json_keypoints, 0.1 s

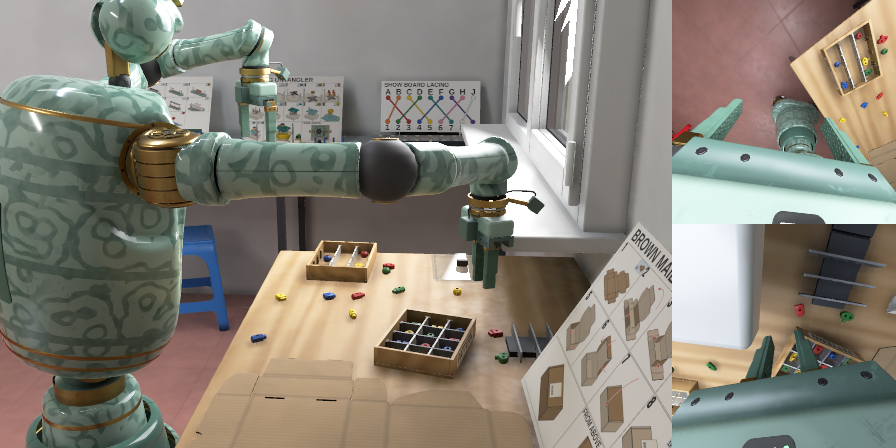R 599 -393 100, 0 0 -100, -32 -95 0, 29. L 488 219 283, 0 0 -100, 0 -100 0, 110. Base. Camera -311 -1260 574, 54 79 -29, 82 -57 -1
{"right": {"points": [599.1, -393.3, 219.6, 607.2, -369.4, 99.7, 591.6, -416.2, 99.5]}, "left": {"points": [487.6, 219.0, 402.9, 487.6, 153.9, 283.0, 487.5, 283.9, 282.9]}, "base": [0.0, 0.0, 0.000]}

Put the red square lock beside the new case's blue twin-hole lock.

{"right": {"points": [599.3, -427.0, 221.9, 606.1, -402.8, 102.0, 592.6, -450.2, 101.8]}, "left": {"points": [487.5, 218.9, 403.0, 487.5, 153.9, 283.0, 487.4, 283.9, 283.0]}}
